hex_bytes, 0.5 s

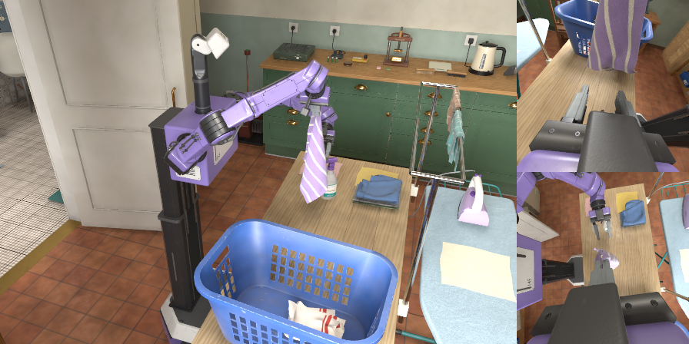R 200 622 1405, 16 82 55, 96 0 -27, 2. L 251 896 1565, -22 47 -85, -97 0 25, 50. Base. Camera 2032, 0 53 85, 100 1 0

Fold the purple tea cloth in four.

800800800800800800FFC8E295978793880175276F800800800
